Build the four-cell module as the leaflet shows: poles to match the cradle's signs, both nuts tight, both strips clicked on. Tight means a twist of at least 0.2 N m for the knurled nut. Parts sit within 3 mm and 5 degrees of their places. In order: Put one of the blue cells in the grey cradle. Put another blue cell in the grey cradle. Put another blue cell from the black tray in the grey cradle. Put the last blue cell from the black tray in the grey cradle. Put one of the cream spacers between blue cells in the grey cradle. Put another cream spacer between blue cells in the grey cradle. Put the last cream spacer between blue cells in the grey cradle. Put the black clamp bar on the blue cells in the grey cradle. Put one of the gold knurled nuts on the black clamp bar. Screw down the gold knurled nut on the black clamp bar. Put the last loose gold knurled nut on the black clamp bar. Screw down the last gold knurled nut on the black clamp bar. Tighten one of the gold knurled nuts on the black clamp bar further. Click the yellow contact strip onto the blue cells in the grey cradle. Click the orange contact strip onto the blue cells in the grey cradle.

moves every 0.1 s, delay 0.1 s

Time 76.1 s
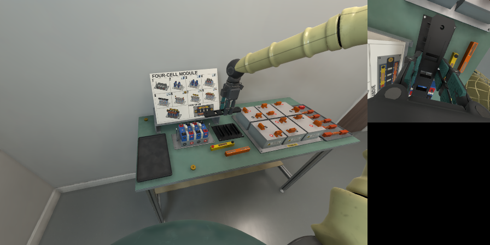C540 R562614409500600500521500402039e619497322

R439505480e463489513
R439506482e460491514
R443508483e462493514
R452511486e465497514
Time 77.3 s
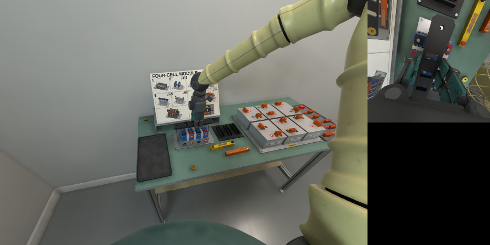C540 R522624396500600500521500402039e592491332

R499506500e499503504
R500509500e500505505
R500511500e498505505
R500511500e497504505
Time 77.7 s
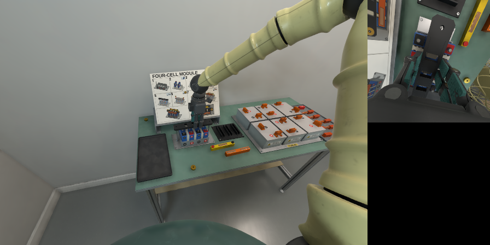C540 R521627396499600501521501402039e591493333

R498511500e493503505
R498508500e496503504
R499505500e499502502
Re500501501
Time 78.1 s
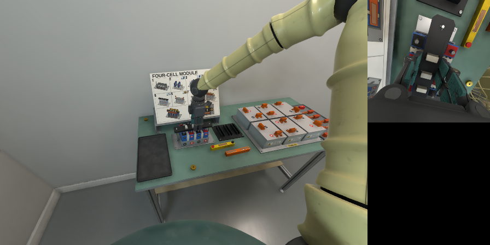C540 R522631396500600501521501402039e589494336

hold
hold
R499502500500500500515
R499502500500500500505
hold
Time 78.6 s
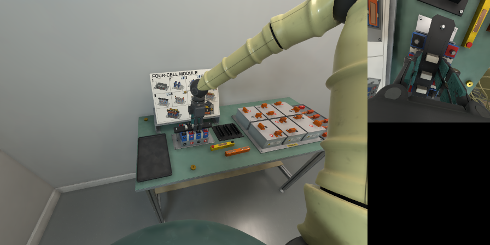C540 R521631397500600500521501402041e589494336

hold
R500496500
R500487499
R499477494501494500500e512492488
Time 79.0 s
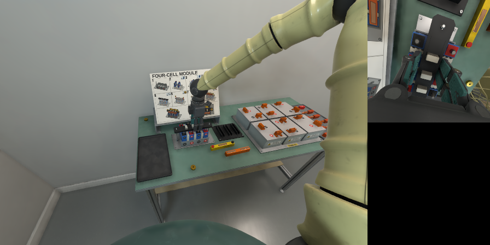C540 R521631396500600500521500402044e589494335

R498471485500483500500
R498478477500474500500
R497493472500468500500e523503493
R495504469499464500500e522509499
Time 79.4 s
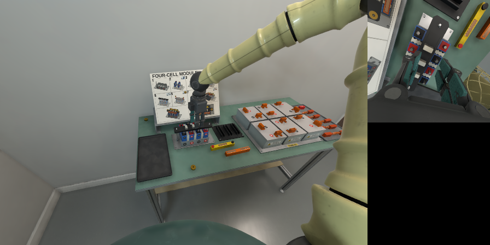C540 R521621391500600501542501409045e596491330

R496508468499463500500e519511501
R496508468499464500496e517511501
R495508467499464500500e515511502
R496509468499463499500e513511503
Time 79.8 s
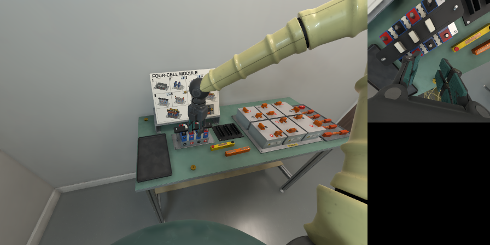C540 R519623377499600501584501445044e604495329

R496509468499464499500e511510504
R495509468499464500500e510510504
R495508468499464500500e509510505
R495509468500464500500e507510505
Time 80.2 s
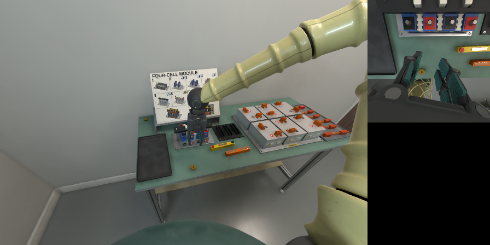C540 R517627363500600500600500498041e609499330

R496512469500464500500e504510507
R496519471499466500495e499512511
R497529474499470500500e492515517
R497532481499479500500e489516518
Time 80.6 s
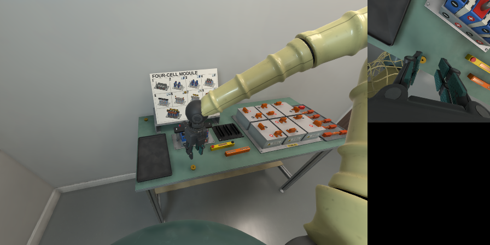C540 R515633349500600500586500551040e610504334

R498526490500489500500e490512515
R499516496
hold
R500501500
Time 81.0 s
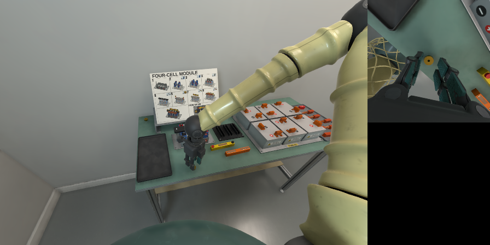C540 R514644344500600500574500568036e606509340

hold
hold
R500510500500500501500
R500520499
